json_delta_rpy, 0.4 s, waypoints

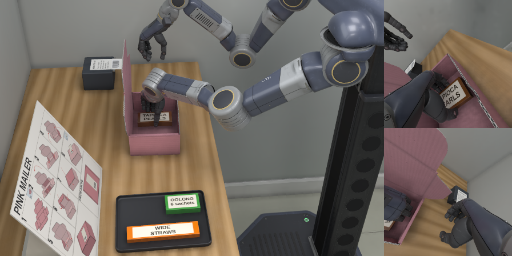R 518 -324 173, -15 1 -99, 96 -24 -15, 33, tips 15 23 124, 21 71 125, 4 70 125, -12 71 121, -27 74 109. L 528 -171 29, 12 0 -99, 5 100 0, 53, tips 15 -12 124, 21 -80 126, 4 -80 125, -13 -80 122, -27 -76 109. Base. Camera 558 1268 1080, -8 -79 -61, -99 10 1

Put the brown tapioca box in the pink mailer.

{"right": {"position": {"x": -0.3, "y": 0.2, "z": 0.2}, "rotation": {"roll": -0.1, "pitch": 0.0, "yaw": 0.0}, "grip": 0.35, "thumb": {"thumb_x": 0.1, "thumb_y": 0.0, "thumb_z": 0.0}, "little": {"little_x": 0.0, "little_y": 0.5, "little_z": 0.0}}, "left": {"position": {"x": -0.5, "y": -0.1, "z": -8.9}, "rotation": {"roll": -0.1, "pitch": -0.3, "yaw": 0.1}, "grip": 0.61, "thumb": {"thumb_x": -0.1, "thumb_y": 3.7, "thumb_z": 0.0}, "index": {"index_x": 0.1, "index_y": -2.9, "index_z": 0.1}, "middle": {"middle_x": 0.3, "middle_y": -2.9, "middle_z": 0.2}, "ring": {"ring_x": -0.1, "ring_y": -3.4, "ring_z": 0.1}, "little": {"little_x": 0.0, "little_y": -3.6, "little_z": 0.0}}}
